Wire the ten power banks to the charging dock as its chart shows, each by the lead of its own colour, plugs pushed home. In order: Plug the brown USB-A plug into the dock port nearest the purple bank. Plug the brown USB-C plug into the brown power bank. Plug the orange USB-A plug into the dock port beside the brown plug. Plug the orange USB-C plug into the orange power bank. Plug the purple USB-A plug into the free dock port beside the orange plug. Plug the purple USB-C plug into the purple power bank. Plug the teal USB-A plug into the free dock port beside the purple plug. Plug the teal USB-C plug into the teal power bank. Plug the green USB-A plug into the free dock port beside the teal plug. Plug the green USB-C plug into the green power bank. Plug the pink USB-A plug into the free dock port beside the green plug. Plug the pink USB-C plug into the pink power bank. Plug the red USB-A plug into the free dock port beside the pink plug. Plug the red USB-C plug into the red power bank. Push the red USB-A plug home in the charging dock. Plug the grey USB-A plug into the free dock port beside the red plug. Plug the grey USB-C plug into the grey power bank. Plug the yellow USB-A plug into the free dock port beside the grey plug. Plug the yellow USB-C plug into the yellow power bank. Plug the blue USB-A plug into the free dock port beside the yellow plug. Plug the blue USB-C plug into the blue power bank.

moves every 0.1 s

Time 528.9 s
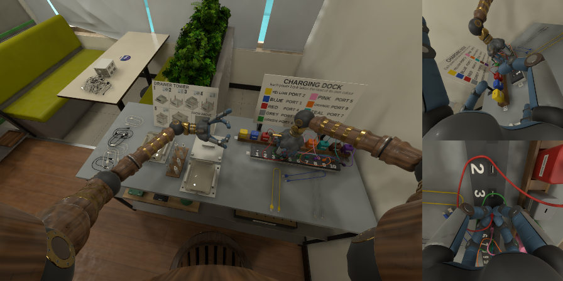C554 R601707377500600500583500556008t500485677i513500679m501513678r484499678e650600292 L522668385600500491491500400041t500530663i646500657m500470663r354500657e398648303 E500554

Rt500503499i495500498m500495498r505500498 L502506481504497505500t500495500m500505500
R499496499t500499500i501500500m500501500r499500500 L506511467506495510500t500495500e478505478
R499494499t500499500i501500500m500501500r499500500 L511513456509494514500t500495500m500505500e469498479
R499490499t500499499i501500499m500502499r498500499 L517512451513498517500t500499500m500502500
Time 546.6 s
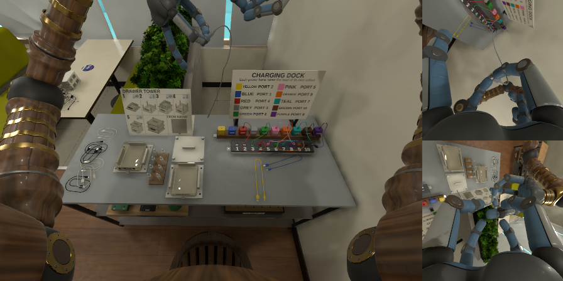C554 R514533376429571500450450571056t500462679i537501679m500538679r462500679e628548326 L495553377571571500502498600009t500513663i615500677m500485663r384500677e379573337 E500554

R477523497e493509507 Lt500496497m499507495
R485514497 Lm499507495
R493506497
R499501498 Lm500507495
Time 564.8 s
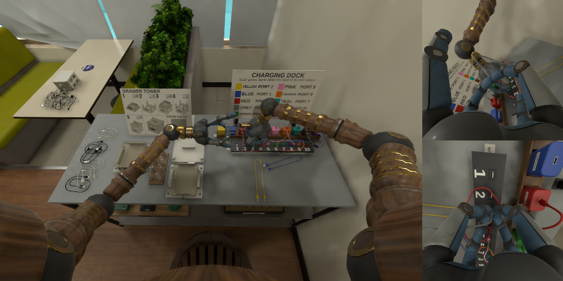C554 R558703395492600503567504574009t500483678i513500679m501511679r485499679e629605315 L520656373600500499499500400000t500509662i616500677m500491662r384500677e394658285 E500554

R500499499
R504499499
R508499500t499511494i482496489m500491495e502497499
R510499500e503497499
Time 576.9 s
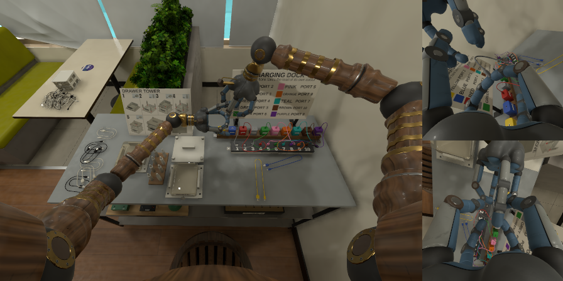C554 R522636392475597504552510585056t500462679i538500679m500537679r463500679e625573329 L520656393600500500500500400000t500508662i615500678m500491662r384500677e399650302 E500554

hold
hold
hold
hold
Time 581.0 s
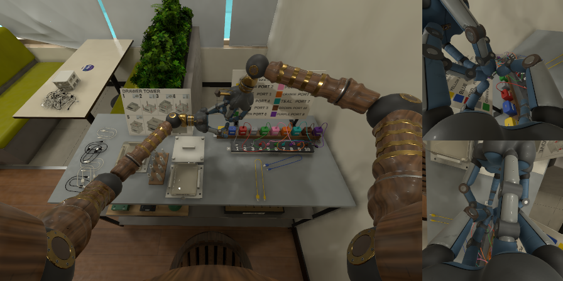C554 R519650393472596503552513585001t500491678i511502679m497511679r486497680e623582330 L520657394600500499499500400037t500529662i629500670m500473662r364500665e399650302 E500554

Lt500504501i515500489r491500493
Lt500495500i517500487r494500495
Lt500492500i518501485
Li520501483r499500499
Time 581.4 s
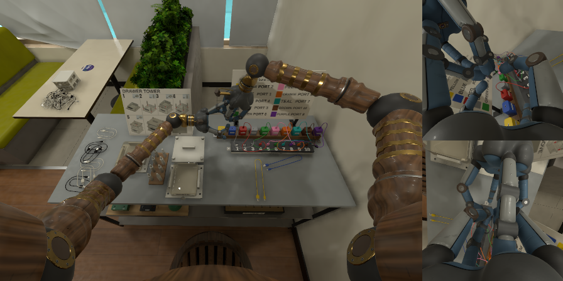C554 R519649394472596503552513585001t500491678i511503679m497511679r486497680e623581330 L520657394600500499499500400042t500532663i634499668m500470663r355500658e399650302 E500554

Li520501482
L498498499i522501479
L495503499
L489508499i522500479
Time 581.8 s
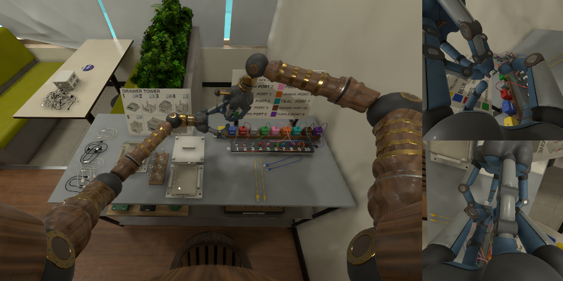C554 R519649394472596503552512585001t500491678i511503679m497511679r486497680e623581330 L520658394600501499499500400040t500530663i639500664m500470663r354500657e399650302 E500554

L481510499i520500480
L474510498i516500483
R502500499 L468509498i502500497e491499495
R506499499 L470507499i493500507e491497498
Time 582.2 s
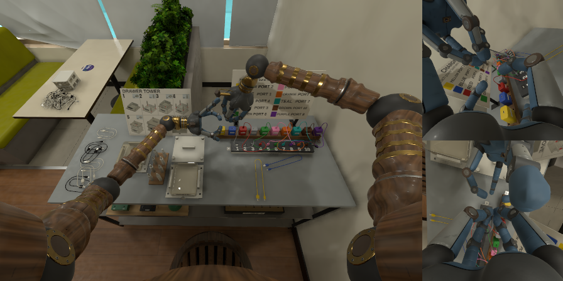C554 R519650393472596503552513585001t500491678i511503679m497511679r486497680e623582329 L511662394600500500500500400040t500530663i654500649m500470663r354500657e396651298 E500554

R515500500499499500500 L498508501i494500507e505497507
R526501503499499499500 L531511502i496500504e520498516
R540505508499499498500e512497491 L545512502e525498519
R551509512498498496500e512496491 L540510502e523498516
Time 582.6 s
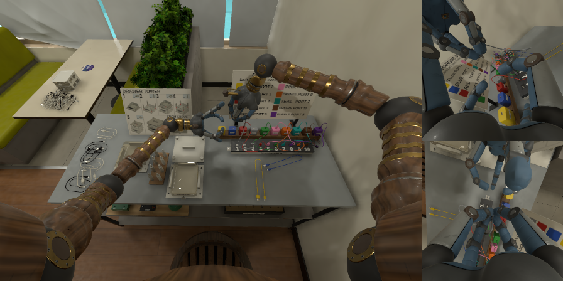C554 R530652396473596501551513585001t500491678i511503679m497511679r486497680e628581326 L516667395600499499499500400040t500530663i645500659m500470663r354500657e402651302 E500554

R555512516498495494500e507496495 L524505501i501500499
R553516520499492493500e501497500
R546521524501487491500
R539525528502483489500 Li505500496
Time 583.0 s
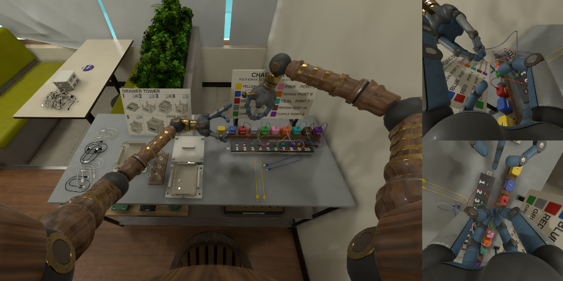C554 R553659405483598497541510591001t500491678i511503679m497511679r486497680e630580324 L522668396600500499499500400040t500530663i643500661m500470663r354500657e404651304 E500554

R528530529503480488500
R519532528505479489500e474503520 Li503500497
R510532520504483492500e477506516
R504530511503489494500
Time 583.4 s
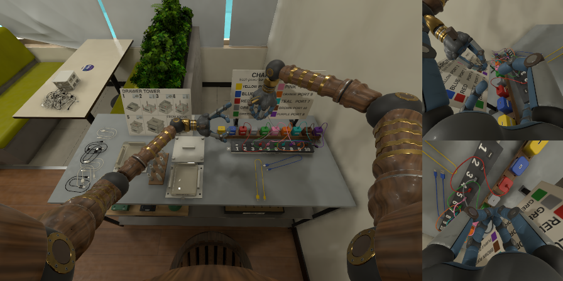C554 R564673416497600498515503599001t500491678i511503679m497511679r486497680e622582330 L522669395600500500500500400040t500530663i646500657m500470663r354500657e404651303 E500554

R499530504
R498528500
R498521499502500499500
R498514499
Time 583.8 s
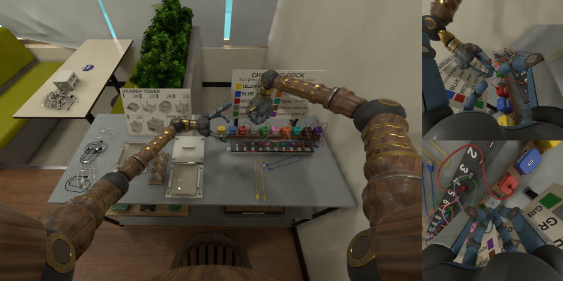C554 R565684417500600499511501599001t500491678i511503679m497511679r486497680e618588331 L522668395600500500500500400040t500530663i646500657m500470663r354500657e404651303 E500554

hold
R499501498
R499499498
hold
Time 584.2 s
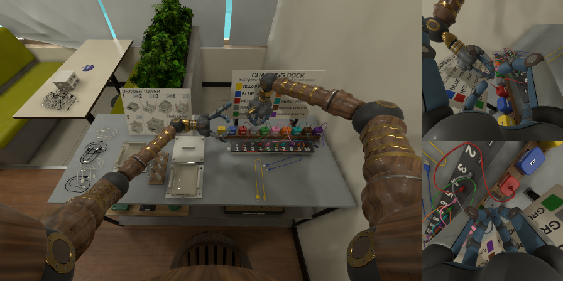C554 R565687417500600500510500599001t500491678i511503679m497511679r486497680e618589331 L522668395600500500500500400040t500530663i646500657m500470663r354500657e404651303 E500554

hold
hold
hold
hold
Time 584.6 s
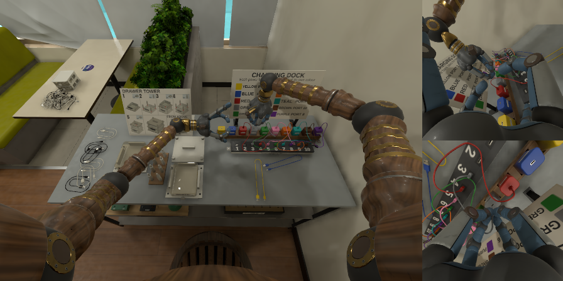C554 R564687417500600500510500599001t500491678i511503679m497511679r486497680e618589331 L522668395600500500500500400040t500530663i646500657m500470663r354500657e404651303 E500554

hold
R499498499
hold
hold
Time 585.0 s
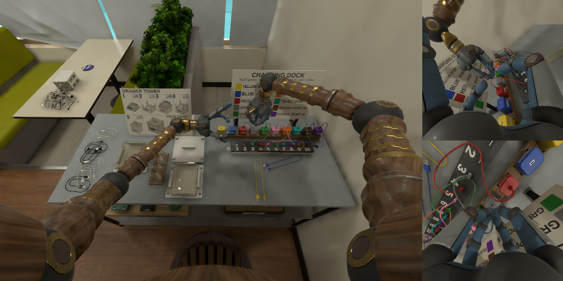C554 R564687418500600500510500599001t500491678i511503679m497511679r486497680e618589331 L522668395600500500500500400040t500530663i646500657m500470663r354500657e404651303 E500554

hold
hold
R500505497504491502500e504502497
R500511495508483504500
R501513494510488506500
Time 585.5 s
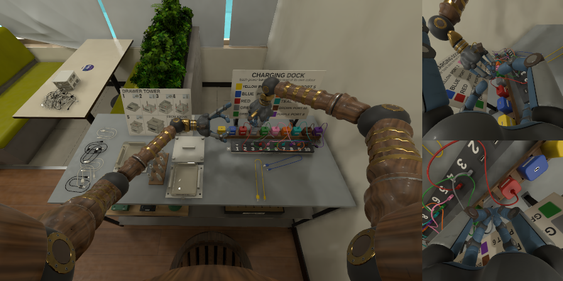C554 R565690417497600505498494600001t500491678i511503679m497511679r486497680e622590328 L522669395600500500500500400040t500530663i646500657m500470663r354500657e405651303 E500554

R501513494510496507500
R501509496507500505500
R500505497
R500502498
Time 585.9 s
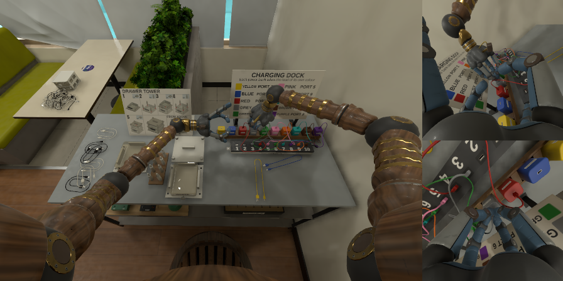C554 R564694416490598515496484599001t500491678i511503679m497511679r486497680e627596322 L522669396600500500500500400040t500530663i646500657m500470663r354500657e404651304 E500554

R500501498
R501500498499500499500
R501500498498500498500
R499501500495499496500
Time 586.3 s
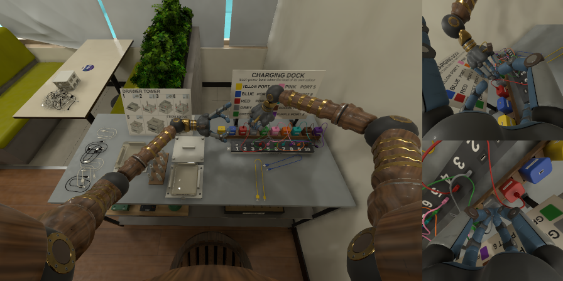C554 R565694416492599513495487599001t500491678i511503679m497511679r486497680e627595322 L522669396600500500500500400040t500530663i646500657m500470663r354500657e404651304 E500554

R498501502492499494500
R496501503491500493500
R495502503492500493500
R496504501495500494500
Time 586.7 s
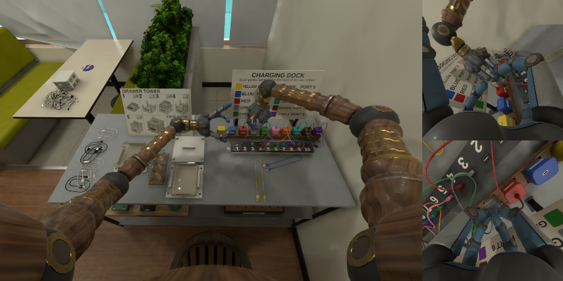C554 R564695417501600501494499600000t500491678i510503679m497511679r486497680e618593330 L522669396600500500500500400040t500530663i646500657m500470663r354500657e405651304 E500554

R497505500497500495500
hold
hold
hold
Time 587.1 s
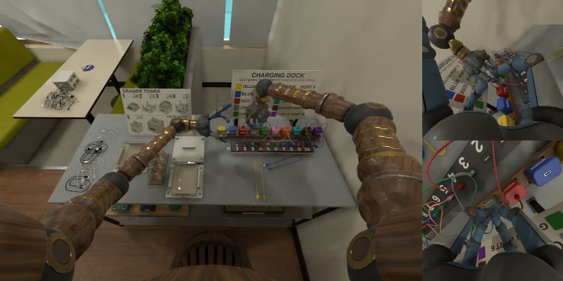C554 R564695418504600500494501600000t500491678i510503678m496511679r486497680e614592333 L522669396600500500500500400040t500530663i646500657m500470663r354500657e405651304 E500554

L500499499
R500504499
R500506499e494502503
R499507498500500501500
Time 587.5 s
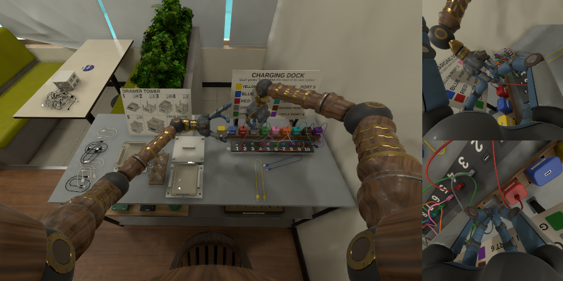C554 R564695418504600500494500600000t500491678i510503678m496511678r486496680e614592333 L522668396600500500500500400040t500530663i646500657m500470663r354500657e405651304 E500554

R499508498
R500509498
hold
hold
R500503498
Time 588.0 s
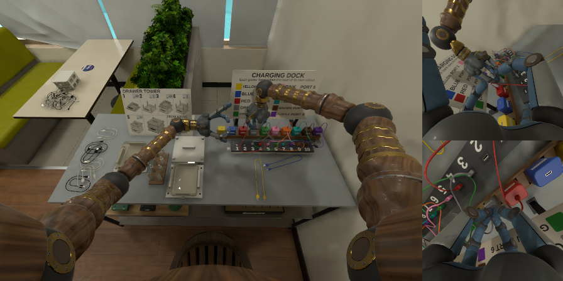C554 R564696418503600500494500600000t500491678i510503678m496511678r486496680e614593333 L522668396600500500500500400040t500530663i646500657m500470663r354500657e405651304 E500554

R500501498
R499500499
hold
R500500498
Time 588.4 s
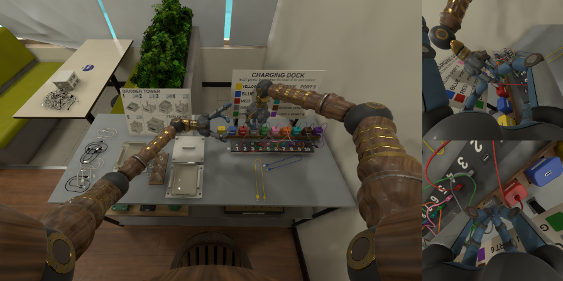C554 R564696417503600500493501600000t500491678i510503678m496511678r486496680e614592333 L522668396600500500500500400040t500530663i646500657m500470663r354500657e404651304 E500554

hold
hold
R499500499t500508495i486497492 L503501492503501503500t500497500m500502500
Rt500500497i495497495m504495495r508504493 L507504484507503508500t500495500m500505500
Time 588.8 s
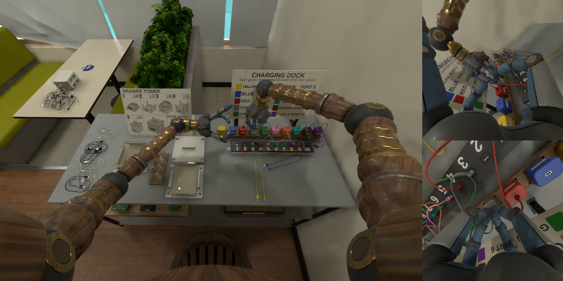C554 R564696417503600500493501600001t500491678i510503679m496511678r486496680e615592332 L523669393600503498498504400038t500528663i646500657m500471663r354500657e404651303 E500554

R499499498t500483500i513497499m504513499r490504498 L513508473512507514500
R500497498t500478501i525497501m503525501r479504499 L517512464517509518500t500495500m500505500e484486510
R500491499t500477501i526498501m502527501r475503500 L520513459519511520500t500499500m500502500
R499486499t500484501i525499501m500518502r478501501 L520512458520512521500t500496498i497500503m500506497r502500502
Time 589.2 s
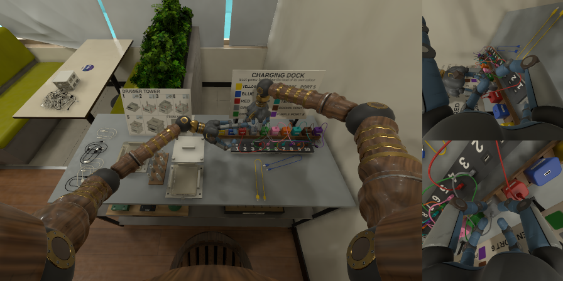C554 R564694417503600500494501600046t500468678i532500678m500534678r467500678e615592332 L531676378594531489481526405028t500524663i646500657m500476663r354500658e397647305 E500554

R499478499i518499500r485501500 L521511458520513521500t500498500i500500501m500502500r499500500
R499469499i512500501r490501501e501483504 L520510459520514520500t500497498i498500502m500505497r501500501e495468532
R499459497t500499500r499500501e504477503 L520508459520516519500t500494496i496500504m500510494r505500504e501463538
R500451494i497500501r504500501e507474502 L519507459519517519500t500499500i500500499m500501500r501500500
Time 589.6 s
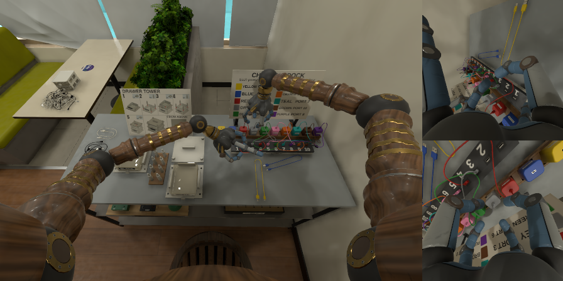C554 R564679416503600500493500600056t500462679i546500679m500538679r457501679e618584332 L540681360578561485451543424015t500518659i643500660m500484658r359500662e394634317 E500554

R500443489i493500500r506499500e511472498 L519505460518517519500t500498500i499500501m500503499r501500500
R499437487i492500500e511469497 L519503460518517519500t500504504i503500497m500494505r491500492
R499435484499499501500e510468497 L519502460518518519500t500503502
R496435483499498502500r501500500e509469496 L518501460516519518500i501500499r491500492
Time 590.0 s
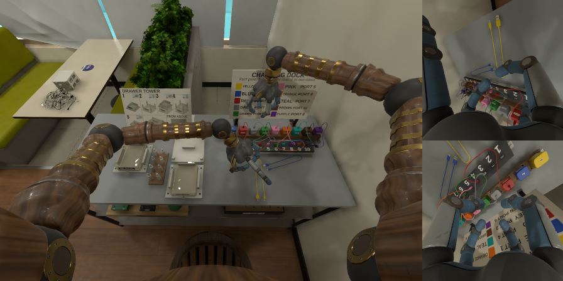C554 R564652411502600500492500600056t500462679i539500679m500538679r462500679e625569329 L547683343553584488422542453022t500521663i643500661m500479662r355500659e405617334 E500554

R492435483499495505500e511474493 L517499461515520519500i504500496r497500497
R488435483499493508500 L516497461514520520500
R486436483499491510500e509481492 L517494460512521520500i504500496
R484437482500490512500e510484490 L516493459510521521500r497500497
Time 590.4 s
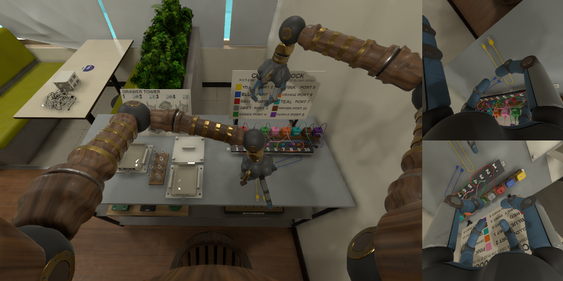C554 R559629405493600500483498599056t500462679i538500679m500538679r462500679e632560324 L553685329527596493405526483024t500522663i643500660m500478663r357500660e431602346 E500554

R483436482501490512500e508485491 L514494463508519520500
R483437482501490512500e506489493 L511501468506516517500
R481435484501490512500e504489495 L506513479504511512500
R482436483501490512500e503491496 L502529489501505507500
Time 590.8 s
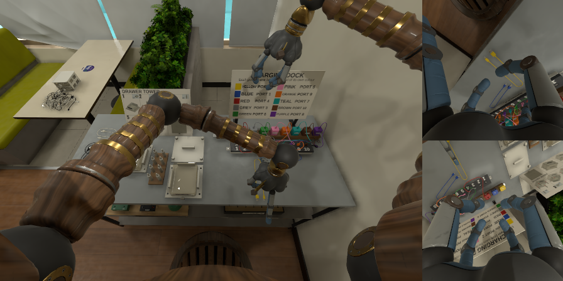C554 R550597397473596501468491594057t500462679i538500679m500538679r462500679e635552320 L557687316501600500400501509024t500522663i643500660m500478663r356500660e458593347 E500554

R481437483502490512500e502493497 L499537495
R482437484503490513500e501493498 L498536498500500500500
R483437483503490513500e500491498 L499528499
R484436482504490513500e499491499 L499518499
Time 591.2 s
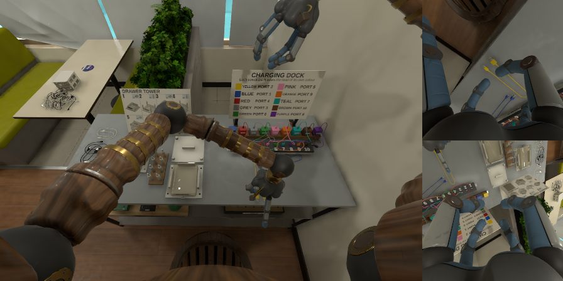C554 R543569390457590500457479588057t500462679i538500679m500538679r462500679e637547317 L557701315499600500400499509024t500522663i643500660m500478663r356500660e462600344 E500554

R483435482505491512500e497492501 L499508499
R483436482505491512500e495494504 L499502498
R482437483505491513500e494492504
R482437483505491513500
